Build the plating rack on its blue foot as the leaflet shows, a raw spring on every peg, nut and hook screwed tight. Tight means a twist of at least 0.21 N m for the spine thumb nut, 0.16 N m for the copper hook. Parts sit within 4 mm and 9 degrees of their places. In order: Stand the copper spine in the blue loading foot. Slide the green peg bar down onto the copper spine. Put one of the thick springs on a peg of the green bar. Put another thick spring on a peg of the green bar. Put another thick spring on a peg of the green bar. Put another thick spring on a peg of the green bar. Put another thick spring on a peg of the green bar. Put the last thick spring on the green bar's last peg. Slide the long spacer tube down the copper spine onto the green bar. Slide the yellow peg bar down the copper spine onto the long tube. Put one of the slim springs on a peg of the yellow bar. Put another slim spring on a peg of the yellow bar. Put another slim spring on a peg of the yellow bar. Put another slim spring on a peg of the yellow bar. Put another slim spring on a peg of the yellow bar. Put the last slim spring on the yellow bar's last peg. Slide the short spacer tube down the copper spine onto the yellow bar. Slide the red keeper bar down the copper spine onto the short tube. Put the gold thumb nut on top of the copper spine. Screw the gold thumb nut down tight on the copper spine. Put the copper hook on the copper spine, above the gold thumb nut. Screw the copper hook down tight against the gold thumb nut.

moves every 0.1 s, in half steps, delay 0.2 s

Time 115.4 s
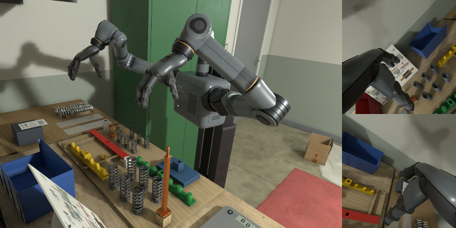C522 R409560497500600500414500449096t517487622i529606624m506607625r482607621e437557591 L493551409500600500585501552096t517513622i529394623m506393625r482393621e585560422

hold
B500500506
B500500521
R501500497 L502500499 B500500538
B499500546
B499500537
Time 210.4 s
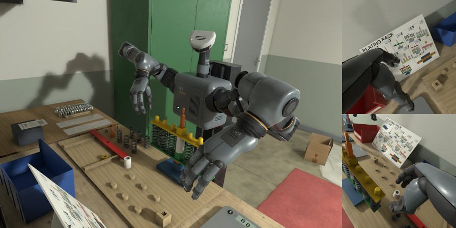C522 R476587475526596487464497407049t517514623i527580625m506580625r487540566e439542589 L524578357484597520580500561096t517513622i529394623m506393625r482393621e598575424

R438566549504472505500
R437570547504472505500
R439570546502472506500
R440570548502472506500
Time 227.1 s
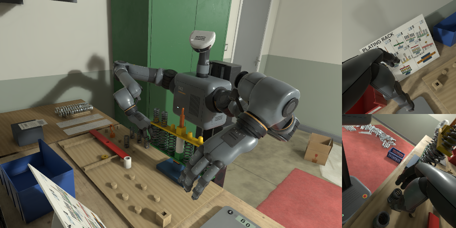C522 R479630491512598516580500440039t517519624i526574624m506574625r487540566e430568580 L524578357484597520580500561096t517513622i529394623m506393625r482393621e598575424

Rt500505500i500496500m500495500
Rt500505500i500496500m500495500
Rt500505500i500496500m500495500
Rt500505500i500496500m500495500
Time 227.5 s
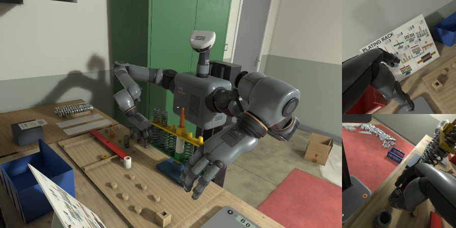C522 R479630491512598516580500440028t517524624i526569624m506567625r487540566e430568581 L524578357484597520580500561096t517513622i529394623m506393625r482393621e598575424

Rt500499500i500496500m500499500
Ri500496500
Rt500500499i500496500
R500498500t500503499i500501500m500498499
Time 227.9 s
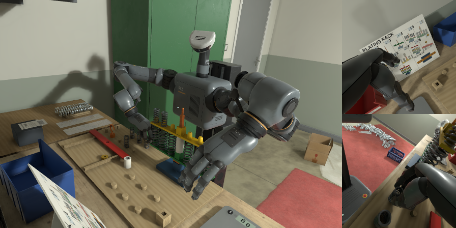C522 R478630491512598516580500440021t517527624i525565624m506564625r487540566e430568581 L524578357484597520580500561096t517513622i529394623m506393625r482393621e598575424

R500488500t501509498i500499499m500496498r500500499
R500474500t501512498i500497499m500495498r500500497
R503452501t501512498i500495499m500494498
R505430502r500500497
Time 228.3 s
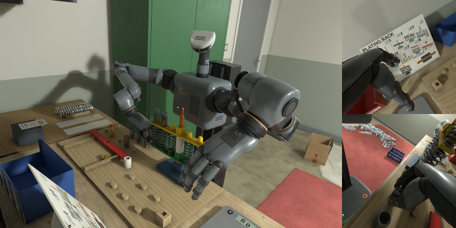C522 R478629491512598516580500440021t517527623i525564624m506563625r487540566e430568581 L524578357484597520580500561096t517513622i529394623m506393625r482393621e598575424

R509410507500502500500r500500497e508462514
R514400514501506497500t501511497i500494498m500493497e511456521
R518394517501506497500r500500497e513456521
R519394516500506500500t501513496r500500497e513460516
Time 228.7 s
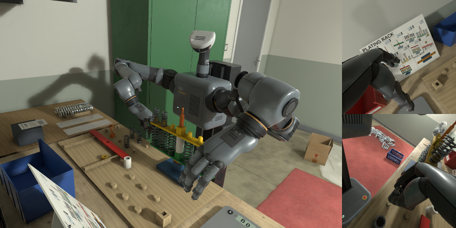C522 R480615492512598516579500439019t517528624i525563625m506563625r487541562e431562583 L524578357484597520580500561096t517513622i529394623m506393625r482393621e598575424

R519396514500506500500t501515496i499493498m500492497e514462514
R519398514501504497500r500501498e515464509
R523398508501504497500r500501498e513464501
R528400499500506500500
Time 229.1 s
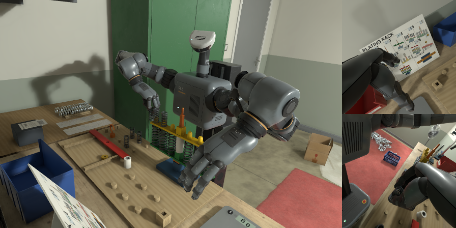C522 R483592495513598515576500435018t517528623i525563624m506563624r487541559e434553587 L524578357484597520580500561096t517513622i529394623m506393625r482393621e598575424

R542416476500508500500
R557436453501508497500t501510498i500495499m500494498r500501499
R565462432501506497500t501511497e512466424
R567484421500506500500e518468417
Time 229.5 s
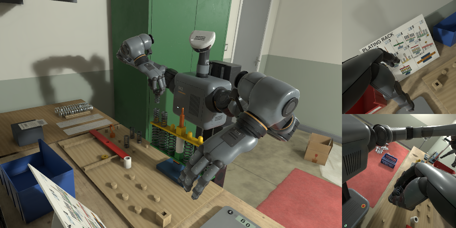C522 R490571495515598514573499432018t517528623i525563624m506563624r487541557e437545584 L524577358484597520580500561096t517513622i529394623m506393625r482393621e598575424

R566496419498506501500t501513496i500494498m500493497e524474415
R566500419497506499500t501514496i499493498m500492497e528478415
R565502415497506499500t501515496e534480415
R562504412497506499500e541484414
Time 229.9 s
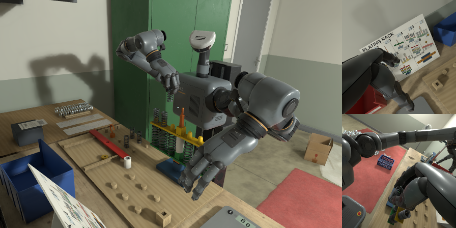C522 R505565479515598515570500428018t517528623i525563625m506563625r486542556e441539566 L524578357484597520579500561096t517513622i529394623m506393625r482393621e598575424

R556508408497506499500e544490417
R548510405497506499500e549496419
R543514403497506499500e554502420
R538516402497506499500e559510422
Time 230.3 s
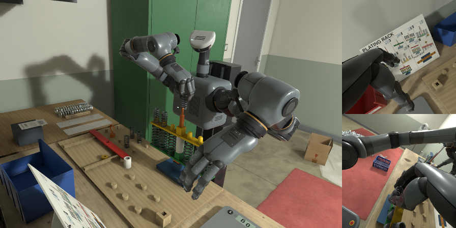C522 R519566460516598514567499426018t516528623i525563625m506563625r486542556e450535547 L524578357484597520580500561096t517513622i529394623m506393625r482393621e598575425

R534518402497508499500e562516425
R531520405e566520430
R521528429498504501500
R512532456
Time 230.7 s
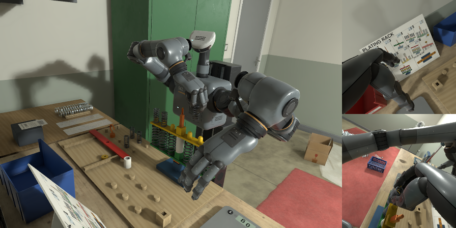C522 R528569438518598513563499423018t516528623i525563625m506563625r486542556e464537529 L524578357484597520579500561096t517513622i529394623m506393625r482393621e598575424

R502520480
R498506494497502499500t502512497m500493497
R498500501t501510498i500495498m500494498
R501500502498500501500
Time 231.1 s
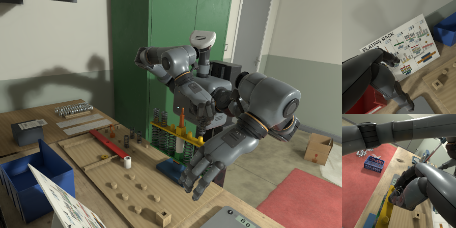C522 R532575427518598513562499422018t516528623i525563625m506563625r486542556e472541521 L524578357484597520580500561096t517513622i529394623m506393625r482393621e598575425

R500500500
R500502500
R498510501
R498518501498502501500
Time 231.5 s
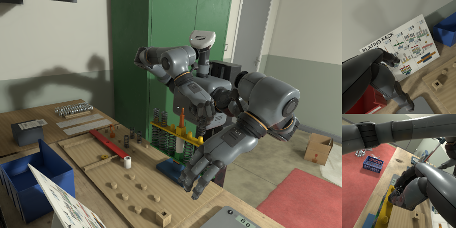C522 R532575427518598511562498421019t517528624i525563624m506563625r486542556e472541521 L524578357484597520580500561096t517513622i529394623m506393625r482393621e598575424

R498526501
R499530498
R500532500
R500530500
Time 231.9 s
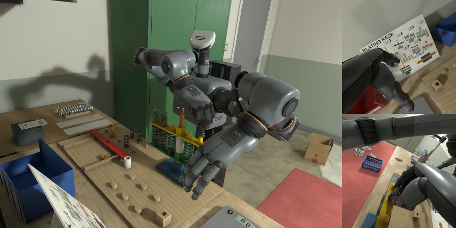C522 R531579427517598511561498421019t517528624i525563624m506563625r486542556e470542521 L524578357484597520580500561096t517513622i529394623m506393625r482393621e598575424

R500518500
hold
R501500502
hold
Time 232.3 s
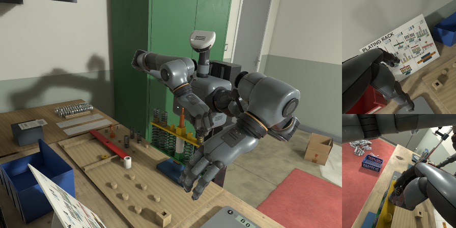C522 R531585427518598511561498421019t517528624i525563624m506563625r486542556e469544521 L524578357484597520580500561096t517513622i529394623m506393625r482393621e598575424

Rt501508498i500497499m500496498
Rt500503500i500499500m500498500
R500498500t500499500i500501500m500501500
Rt500499500i500501500m500501500
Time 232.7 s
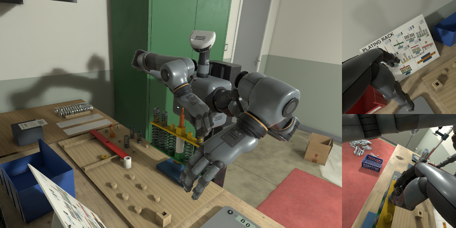C522 R531585427518598511561498421019t517528624i525563624m506563625r486542556e469544521 L524578357484597520580500561096t517513622i529394623m506393625r482393621e598575424

R500500500t500498500i500502500m500502500
Rt500498500i500502500m500503500
R497494499t500495500i501506500m500507500r500499502
R484472493t500490500i501511501m500512500r500499505e509490501
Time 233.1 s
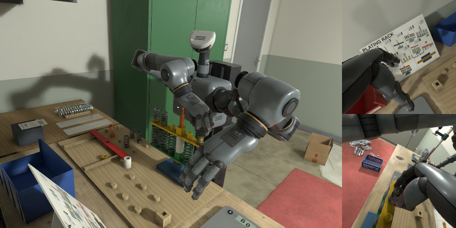C522 R531585427517598511561498421023t516525624i525565624m506565625r486542556e469544521 L524578357484597520580500561096t517513622i529394623m506393625r482393621e598575424

R465456488t500490500i501513501m500512500r500499505
R435472490501496502500i501509500r500499506
R410502496501494502500r500499505
R397520501500494500500r500499504
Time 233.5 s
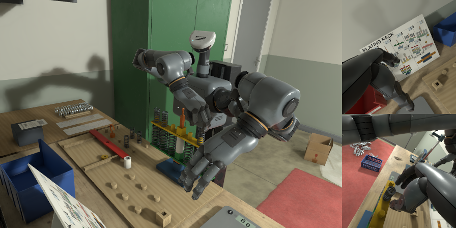C522 R526579425517598510561498421045t516516624i526577625m506577625r487541561e470543521 L524578357484597520580500561096t517513622i529394623m506393625r482393621e597575424

R396530510500494500500r500500503e459524517
R401534523500494500500e452520526
R408536535503494501500e449522534
R419540550503494501500e443522545
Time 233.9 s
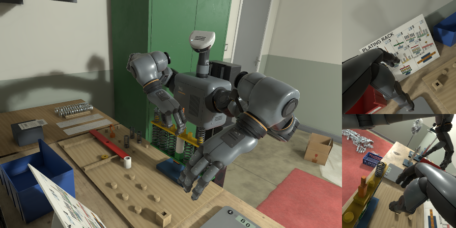C522 R504583426516598511565498424049t516514624i526579625m506579625r487540566e462548523 L524578357484597520580500561096t517513622i529394623m506393625r482393621e597575424

R425542561501494502500e438522555
R434544570501492502500e441520563
R440544576502492499500e446520569
R443544577502494499500e451522572
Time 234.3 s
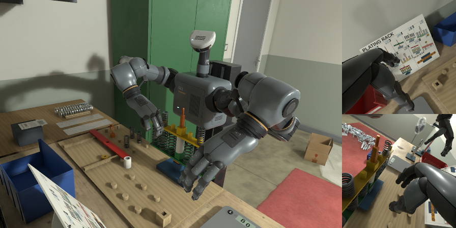C522 R486592437515598512569499427049t516514624i527579625m506579625r487540567e449553533 L524578357484597520580500561096t517513622i529394623m506393625r482393621e598575425

R443544577503494501500e460518570
R444544579503494501500
R446544580502494499500
R454542583502492499500
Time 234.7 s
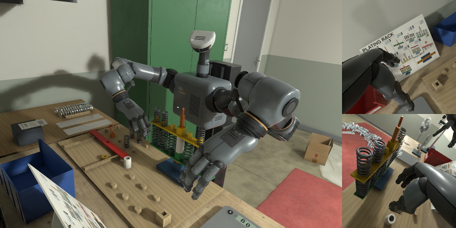C522 R473602454514598514572499431049t516514624i527579625m506579625r487541567e438558549 L524578357484597520580500561096t517513622i529394623m506393625r482393621e598575424

R465542590503492501500e480514579
R482540594501494502500e487504585
R499536598501494502500e493502585
R512534599503492501500e499502582
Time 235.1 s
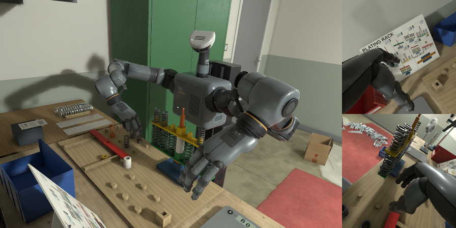C522 R463612473513598515576500434049t516514624i527579625m506579625r487541567e432562566 L524578357484597520580500561096t517513622i529394623m506393625r482393621e598575424

R520530596502494499500e505500582
R522526586502494499500e510498572
R520520570
R513510538
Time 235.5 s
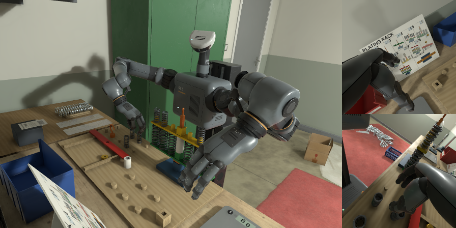C522 R466619495512598515578500438049t516514624i527579625m506579625r487541567e431563586 L524578357484597520580500561096t517513622i529394623m506393625r482393621e598575424

R505504511502498499500
hold
hold
hold
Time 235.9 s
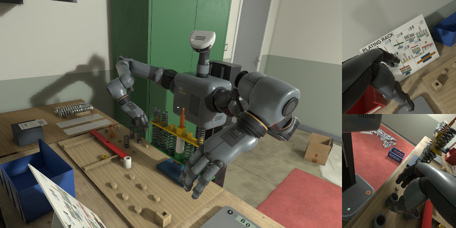C522 R468621502512598516580500440049t516514624i527579625m506579625r487541567e433562594 L524578357484597520580500561096t517513622i529394623m506393625r482393621e597575424

hold
R501516502t501505500i500495500m500494500
R501536502
R501542502t500505500m500494500
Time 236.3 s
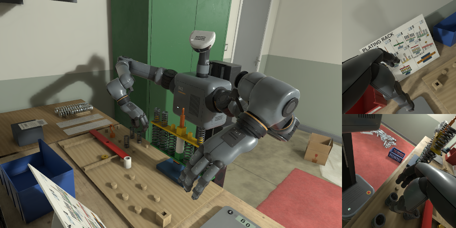C522 R468622502512598516580501440049t516514624i526579625m506579625r487541567e433563594 L524578357484597520580500561096t517513622i529394623m506393625r482393621e598575424

R500538500t500505500i500495500m500494500
R500524500t500505500i500495500m500494500
Rt500505500m500494500
Rt500505499i500495500m500494499
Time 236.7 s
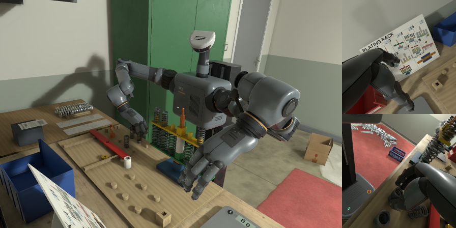C522 R468630502512598517580500440035t517520624i526573625m506571625r487541567e432566593 L524578357484597520580500561096t517513622i529394623m506393625r482393621e598575424

Rt500505499i500496500m500494499
Rt500505500i500495500m500495500
Ri500495500m500496500
Rt500498500i500495500m500501500
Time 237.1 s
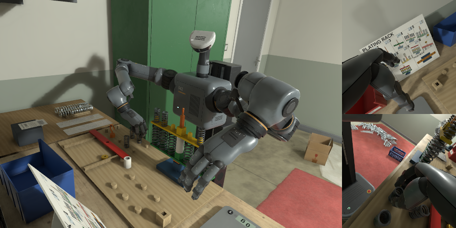C522 R468630502512598516580500440023t517526623i525567625m506564624r487541567e432566593 L524578357484597520580500561096t517513622i529394623m506393625r482393621e598575424

Ri500495500
Rt500505499i500499500m500497499
Rt501513498i500498499m500494499r500500498
Rr500500497
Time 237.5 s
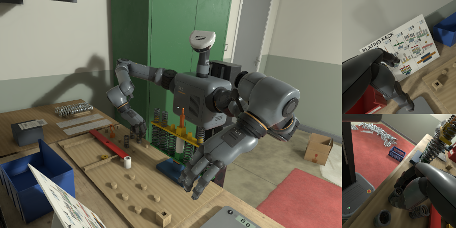C522 R468630502512598516580501440023t517524624i525562625m506564625r487541567e432566593 L524578357484597520580500561096t517513622i529394623m506393625r482393621e598575424

Ri500496498m500495498
R502494499t501512497i500495498m500493497r500500497
R503482501r500500497
R498464496499502498500
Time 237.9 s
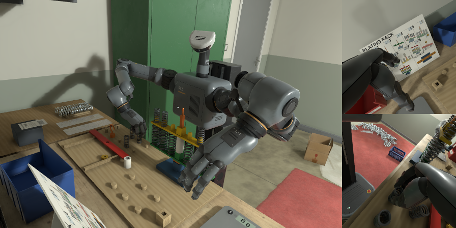C522 R468630502512598516580501440019t517528624i525563624m506563625r487541564e432566593 L524578357484597520580500561096t517513622i529394623m506393625r482393621e598575424

R492446486499506498500i500495499r500500497e504474494
R480442463500512500500t501513497e500476478
R468454433500522500500m500493497r500500497e494488459
R465460413502528499500t501513496i500494498r500501497
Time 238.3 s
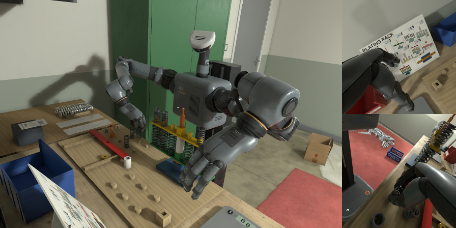C522 R466621500513598516578500437018t517528624i525563624m506563625r487541560e433563593 L524578357484597520580500561096t517513622i529394623m506393625r482393621e597575425

R470458406502532499500t501514496m500492497
R486452408500534500500t501516495i499493498m500491496
R506444413498534501500r500501499
R523438419498532501500e512460450 L503498501
